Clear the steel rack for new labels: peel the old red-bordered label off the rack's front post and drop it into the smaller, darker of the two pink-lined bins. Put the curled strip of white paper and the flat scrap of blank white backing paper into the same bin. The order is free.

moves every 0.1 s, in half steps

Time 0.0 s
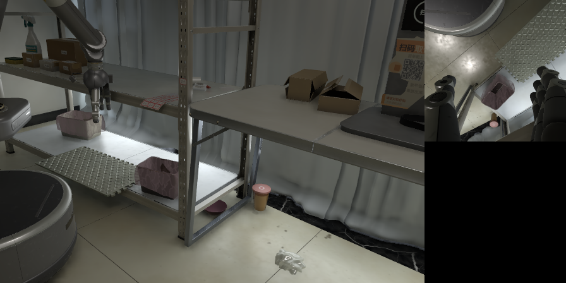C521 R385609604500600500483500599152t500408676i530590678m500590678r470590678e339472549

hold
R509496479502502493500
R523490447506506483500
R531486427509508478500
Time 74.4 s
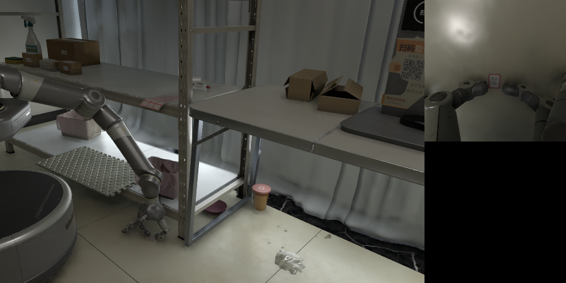C521 R442740574500600500407500538024t500475658i530625657m500523660r470623659e379597593

R499504498
R500502500
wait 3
R500502500
R502504499
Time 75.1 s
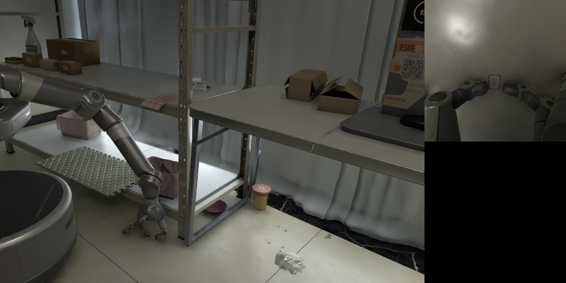C521 R442741573500600500407500538024t500475658i530625657m500523660r470623659e379598593

R502504499
R500504500
R500506500
R500500500
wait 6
R500502500m500499501
hold
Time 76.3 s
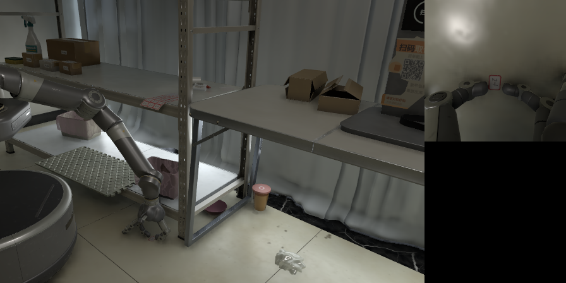C521 R442741573500600500407500538024t500475658i530625657m500523660r470623659e379598592

R500504500499500498500
hold
R500504500
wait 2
Rt500505500m500495501r500502498
Rm500495500
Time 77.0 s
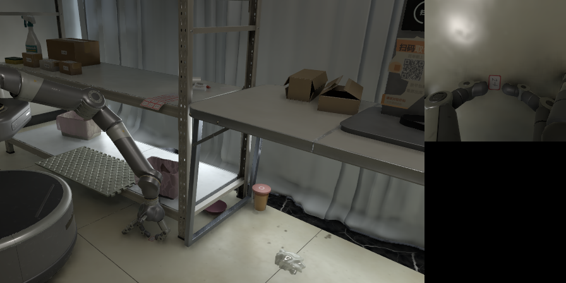C521 R442741573501600500407501537023t500476658i530625657m500522660r470623659e379598593

Rt500505500m500495500
Rt500499500i500499500m500499500
Rt500500499i500496504m500498499r500499500
Ri500493506m500497499r500497502
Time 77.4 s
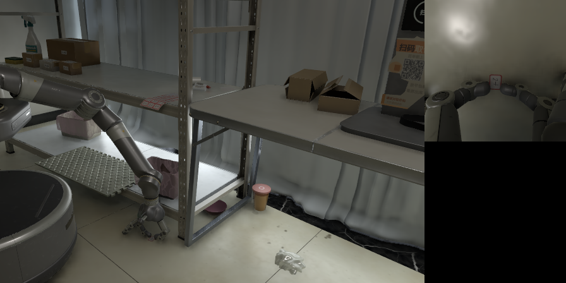C521 R442741573501600500407501537016t500479657i530624658m500519659r470622659e379598593

Ri500493506r500497503
Rt500501500i500495504r500497503
Rm500499500r500497502
R500500500500500500500t500502500i500498502m500499500r500497502
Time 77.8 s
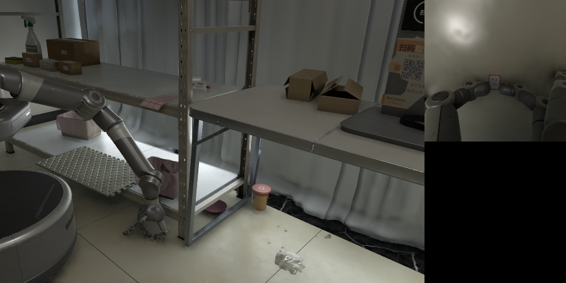C521 R442741574500600500407500538013t500479657i530619662m500516659r470620661e380598592

Rm500499500
Rm500499500r500494504
Rt500501500m500499500r500494504
Rt500501500m500499500r500493505
Rt500499500i500505496m500503501r500502499
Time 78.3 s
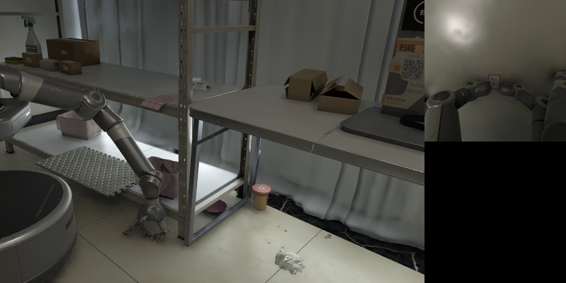C521 R442741574499600501407499537010t500481657i530617663m500515659r470616664e380598592

R500500500t500493500i500506495m500509501r500507495
R500494500i500506494r500508493
R501492502i500505495r500508493
Rr500504496
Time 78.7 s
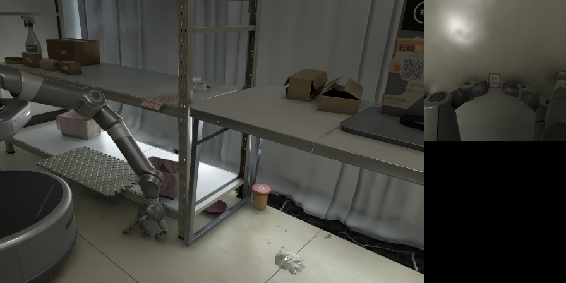C521 R442740574500600500407500537024t500475657i530621660m500523660r470624658e380597593

R499500498i500503497r500501499
hold
Rt500500501i500503497
R500502500i500503497
R501504497500502500500i500503497
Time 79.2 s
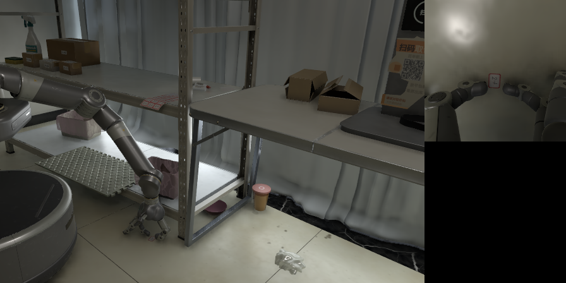C521 R442740574500600500407500538026t500474658i530619662m500524660r470625656e380597593

R503504497500504500500i500503497
Ri500506494
Ri500507494
Ri500508493
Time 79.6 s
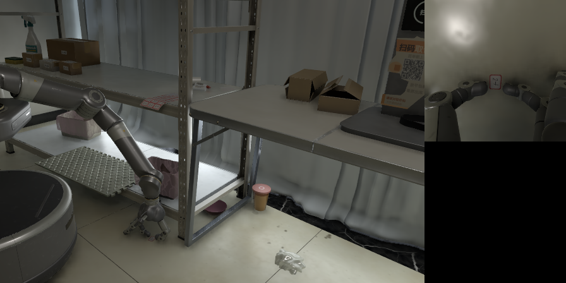C521 R442741573500600500408500539026t500474658i530621661m500524660r470625656e380597592

Ri500505495
Ri500503497
Ri500503497
Ri500503497
R500504500499500498500i500505496
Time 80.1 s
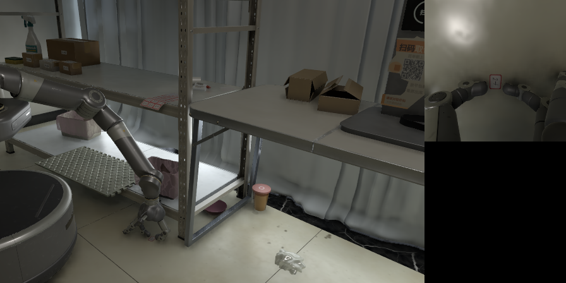C521 R442741573500600500408500539026t500474658i530622660m500524660r470625656e380597592

R498506501
R498508501i500503497
hold
Rm500500501
hold
hold
R498506501
R498508501
R498510501m500500502
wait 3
Rt500504501m500496502
R498510501499500498500m500496501
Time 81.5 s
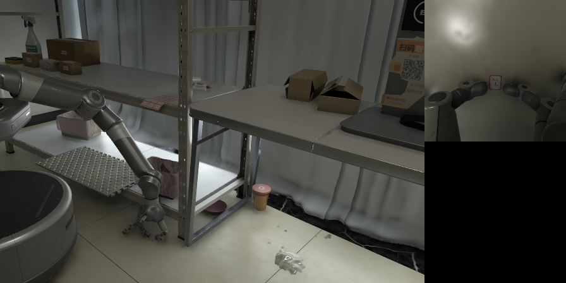C521 R442741573501600500408501539026t500475658i530625656m500524659r470625656e379598592

Rt500504500
Rt500504500m500495501
hold
Rt500503500
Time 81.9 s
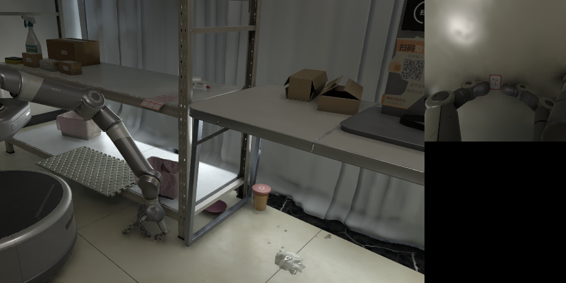C521 R442741573502600500408502539019t500478658i530625656m500521659r470625656e379598593

Rt500503500m500496501
Rt500503500m500496501
Rt500503500m500496501
Rt500503500m500496501
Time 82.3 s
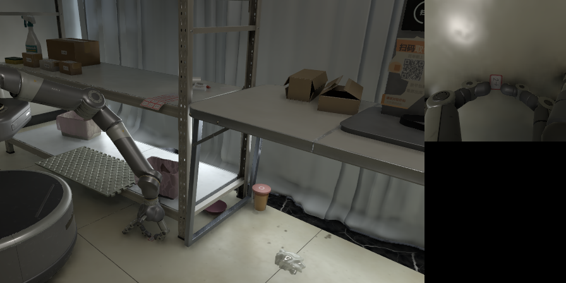C521 R442741574502600500408502539016t500480657i530625657m500520659r470625657e379598593

Rt500499500i500499501m500499500
Rt500501499i500495504m500496499r500495504
Ri500493506r500493506
Ri500493506m500496499r500493506
R500500500i500492506r500492506
R500502500m500497500r500492506
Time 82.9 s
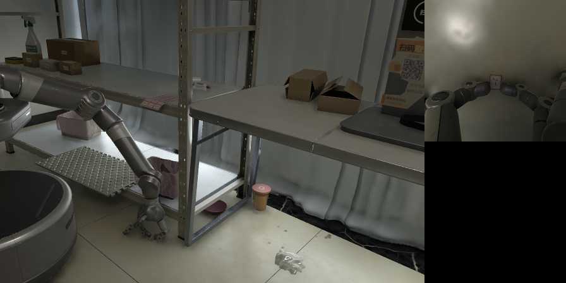C521 R442741574501600500408501539016t500479658i530619661m500519659r470619661e379598593

R499504498501500497500i500492506r500492506
R500504496515500494500i500492506r500492506
R500502494528500490500
R500502494534498488500r500493505
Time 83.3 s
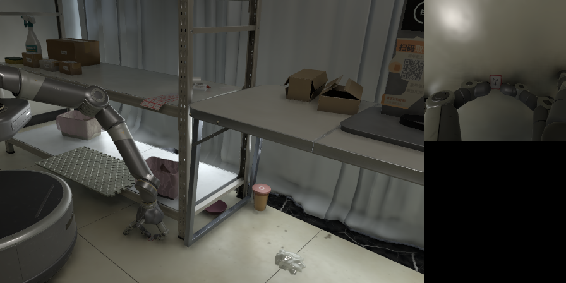C521 R442741574503599515408497539016t500480658i530618662m500519660r470612667e384594589

R500502494536498489500r500497502
R499502492536498489500r500499500
R500500494532496488500t500501500r500501499
R500500496520498490500t500501500r500502499
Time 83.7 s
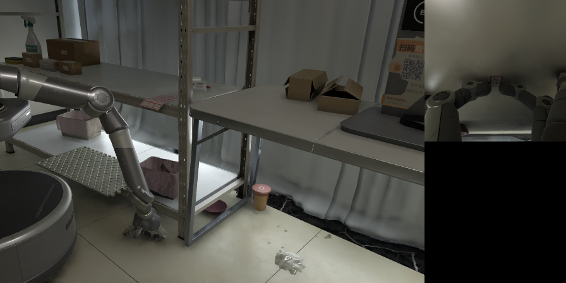C521 R442740573508592538407493537012t500481657i530618662m500517659r470611667e394592576

R501502497506498493500i500494504m500499500
Rt500501500
R500500500500500500500t500501500
Rt500501500i500495504m500499500r500501500
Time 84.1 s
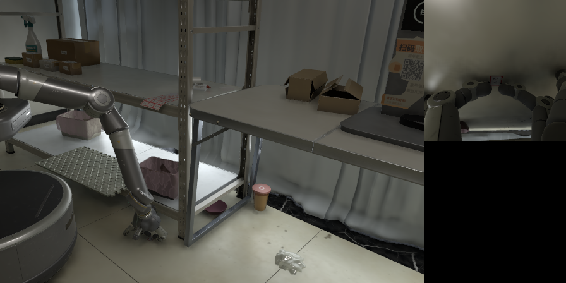C521 R442740573508592539407492537011t500482657i530617663m500516659r470612667e394592575

Rt500501500
Rt500501500r500500499
Rt500501500m500499500r500504497
R500502500t500501500
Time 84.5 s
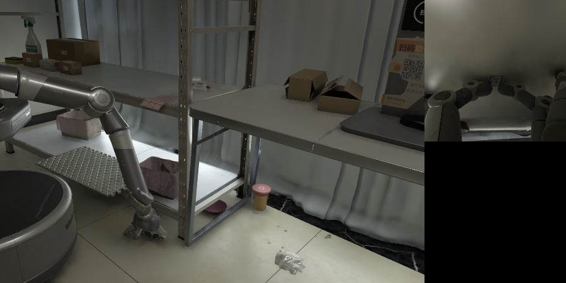C521 R442740573508591540407492537009t500483657i530616664m500515659r470613667e395592574

Rt500501500r500506495
Rt500501500m500499500
hold
Rt500501500
Rm500499500
Rt500501500
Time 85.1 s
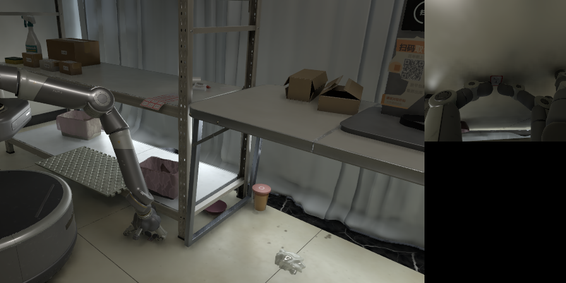C521 R442740573508591540407492537006t500484657i530616664m500513659r470613667e395592574

hold
Rt500501500
Rm500499500
Rt500501500
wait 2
Rt500501499
Rt500501500
hold
Rt500501500m500499500
hold
R499500498r500503497
R497494497493496498500t500496501i500501500m500504501r500507494
R493486494485492499500t500490500i500505496m500510501r500509493
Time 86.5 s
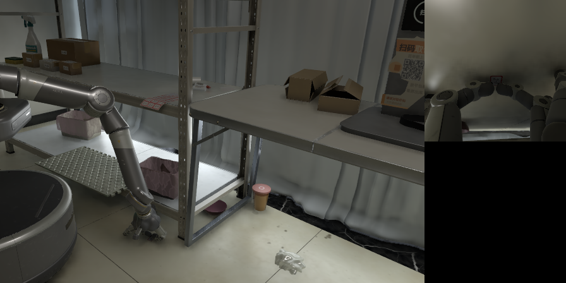C521 R441739573507592538407493536003t500485657i530616664m500512659r470612667e394591576

R492476490479490501500t500487500i500509493m500513501r500509493
R491470488475488503500i500505496
R490470489473488502500r500505496
R490468489473488502500i500504496r500505496
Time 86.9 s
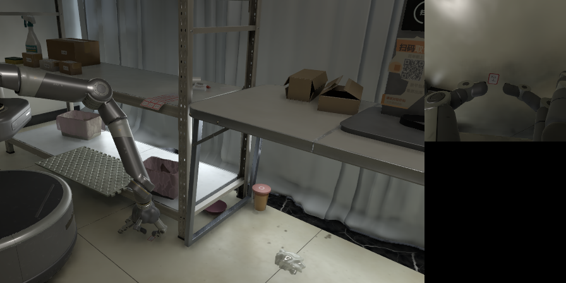C521 R439733570504598522404498528027t500474657i530622659m500524660r470621661e389585587

R489468487474486503500m500501500
R490470489474486503500t500499501
R492476490477490502500
R495482493484494502500
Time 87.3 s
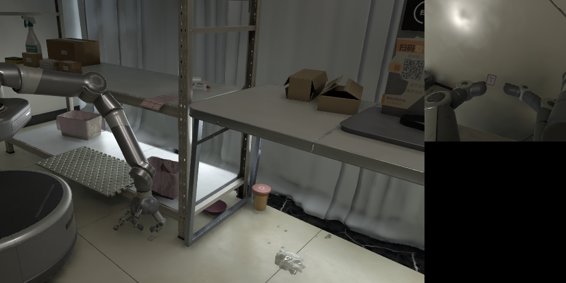C521 R437727567501600504402501519030t500472658i530625657m500525660r470624657e381582597

hold
hold
hold
hold
Rm500501501
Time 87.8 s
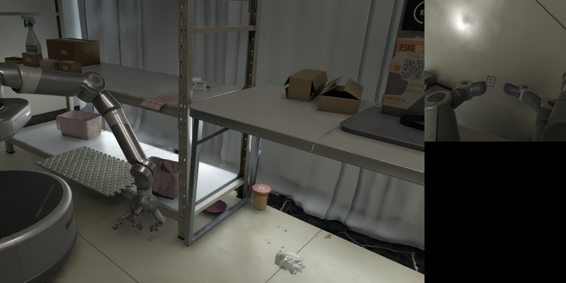C521 R437726566501600500402501518030t500472658i530625657m500525660r470625657e380582598

Rt500491509m500509508
Rt500473518m500530518
Rt500450519m500545518
Rt500447509m500548509
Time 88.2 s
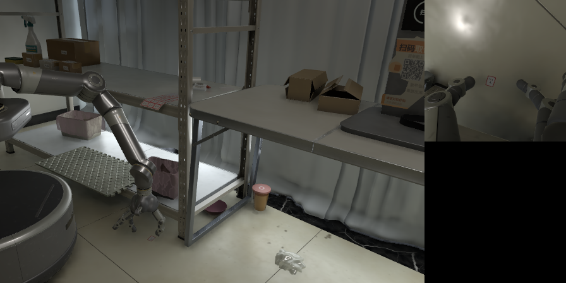C521 R437726566501600500402501518103t500437679i530625657m500563680r470625657e380582598

hold
Rt500481497m500520497
Rt500492498
Rm500505499
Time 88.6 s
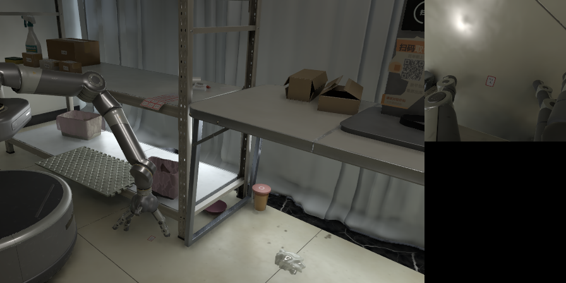C521 R437726566501600500402501518152t500408676i530625657m500590678r470625657e380582598

R500500500500498500500t500503500m500495500
R500500500500496500500t500511500m500488500
R498500501500492500500m500489499
R497500499500488500500t500509499m500490499
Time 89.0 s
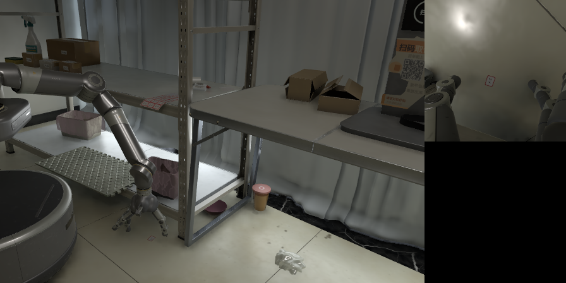C521 R436726566501600500401501513136t500418677i530625657m500578678r470625657e380582599

R499500498500486500500t500508499m500489500
R500500500500486500500t500507499m500488500
R500500500500486500500t500507499m500488500
R500500500500486500500t500507500m500488500
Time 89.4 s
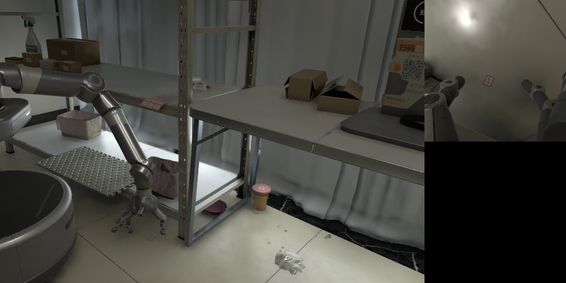C521 R436726566501600500400501502113t500427676i530625657m500563678r470625657e379583599

R500500500500486500500t500507500m500488500
R500500500500486500500t500508500m500488500
R499500498500484500500t500509500m500488500
R499500498500484500500t500510500m500488500
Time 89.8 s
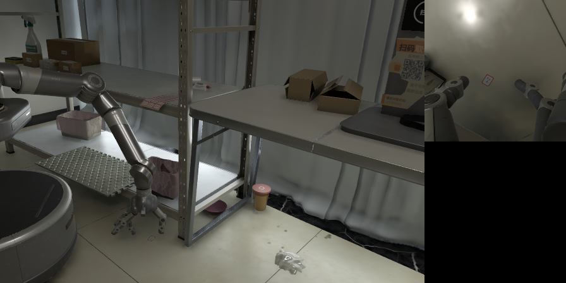C521 R436726566501600500400501490090t500436676i530625657m500549678r470625657e379583599

R500500500500486500500t500510500m500488500
R500500500500486500500t500510500m500488500e493508505
R499500498500486500500t500510500m500488500
R497500499500486500500t500509500m500488500
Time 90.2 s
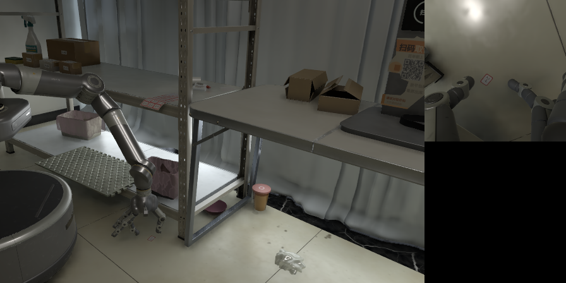C521 R436726566501600500402501479064t500447676i530625657m500534678r470625657e378585600

R499500498500486500500t500511500m500488500
R499502498500486500500t500512500m500488500
R500502500500486500500t500512500m500495500
R500500500500486500500t500512500m500495500
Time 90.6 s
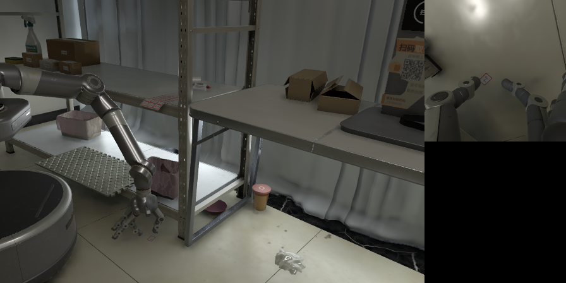C521 R436727566501600500405501468040t500460676i530625657m500523678r470625657e377585600

R500500500500486500500t500513500
R499500498500486500500t500513500m500498500
R500500500500484500500t500512500
R500500500500484500500t500506498i500498502m500490497r500498502
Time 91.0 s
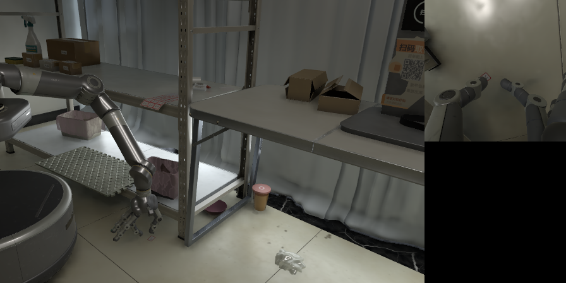C521 R436727566500600500410500457023t500474676i530625657m500520678r470625657e377586600

R500500500500486500500t500504500i500500501m500499500r500500499
R500500500500486500500t500506498i500498502m500493497r500499501
R497500499500486500500t500502500i500500499m500505501r500501499
R497500499500486500500r500504497
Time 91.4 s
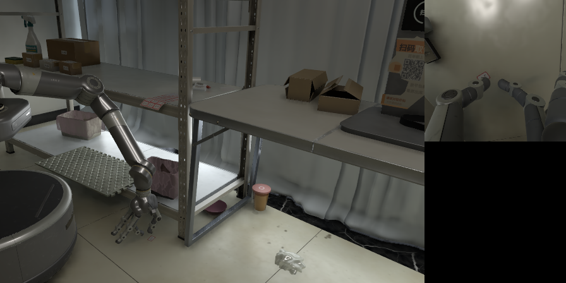C521 R436727565500600500415500448016t500478675i530621660m500517677r470623659e377586600

R499500498500486500500i500504496r500503497
R500500500500486500500i500503497r500501499
R500500500500486500500i500503497
R500500500500486500500
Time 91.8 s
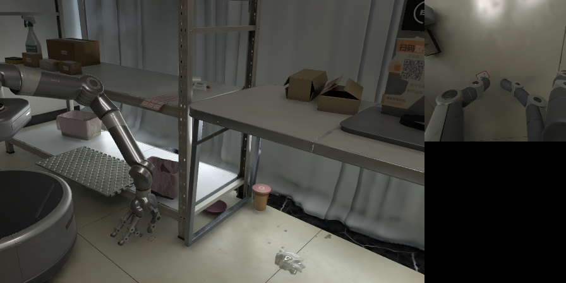C521 R436727565500600500421500438019t500477675i530619662m500520678r470625657e376587601

R499500498500484500500i500503497
R500502500500484500500i500503497
R503502501500486500500i500503497
R503502503500486500500i500503497
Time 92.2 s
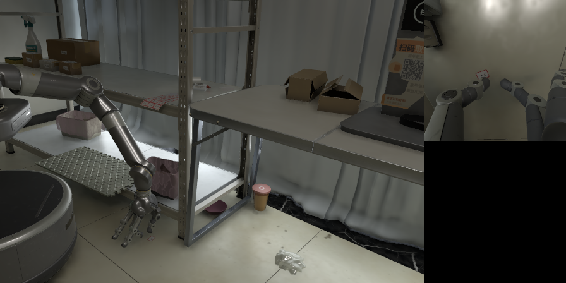C521 R436727565500600500429500429019t500477675i530617664m500520678r470625657e376588601

R504504505500486500500
R505504507500486500500i500505496
R505504509500486500500
R506506511500486500500i500506495
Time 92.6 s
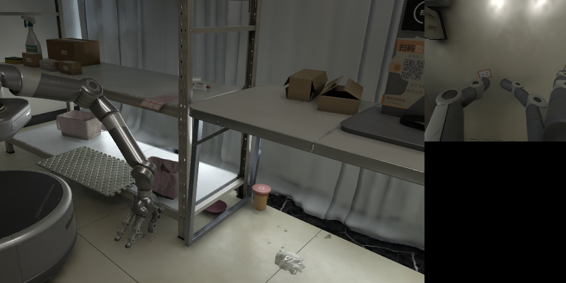C521 R437728567500600500437500422019t500477675i530620662m500520678r470625657e375589601

R506506511500486500500i500505496
R507506508500486500500i500505496
R507506508500486500500
R507506508500486500500
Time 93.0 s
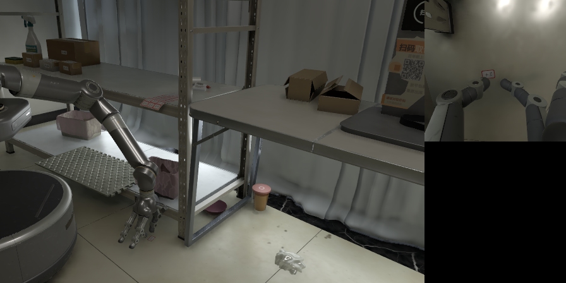C521 R438730569500600500446500416019t500477675i530623658m500520678r470625657e375591600

R508504510500484500500i500502498e494514500
R508506510500484500500
R506508511500486500500
R505508509500488500500
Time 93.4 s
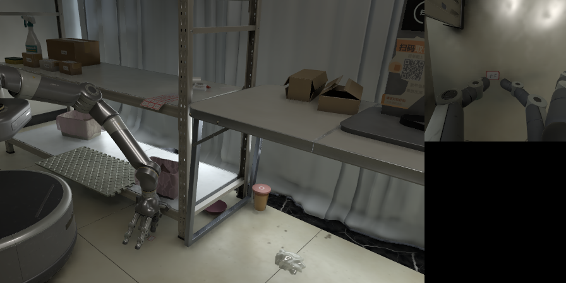C521 R440731571500600500457500410019t500477675i530623659m500520678r470625657e374594600

R505510507500492500500
R503510503
R502508499
R500504500
